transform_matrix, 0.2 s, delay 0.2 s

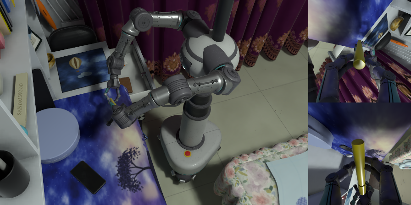R 453 0 862, 34 73 -59, -93 18 -31, 10, tips 0 -10 95, 8 11 96, -8 11 96. L 450 79 922, 4 -77 -64, 54 -52 66, 18, tips 0 15 96, 8 -15 98, -8 -14 97. Camera 508 764 1896, -18 -55 -81, -95 31 1
right matrix: 0.120 -0.933 0.340 0.453 -0.653 0.184 0.735 0.000 -0.748 -0.310 -0.587 0.862; gripper: 0.010; thumb: 0.000 -0.010 0.095; index: 0.008 0.011 0.096; middle: -0.008 0.011 0.096
left matrix: 0.838 0.544 0.044 0.450 0.375 -0.516 -0.770 0.079 -0.396 0.662 -0.636 0.922; gripper: 0.018; thumb: 0.000 0.015 0.096; index: 0.008 -0.015 0.098; middle: -0.008 -0.014 0.097

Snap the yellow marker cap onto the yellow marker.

right matrix: 0.106 -0.943 0.317 0.439 -0.694 0.159 0.703 -0.029 -0.713 -0.294 -0.637 0.856; gripper: 0.000; thumb: 0.000 0.019 0.072; index: 0.008 -0.015 0.080; middle: -0.008 -0.016 0.080
left matrix: 0.838 0.544 0.045 0.448 0.376 -0.515 -0.770 0.132 -0.396 0.662 -0.636 0.960; gripper: 0.040; thumb: 0.000 0.026 0.096; index: 0.008 -0.026 0.097; middle: -0.008 -0.026 0.097
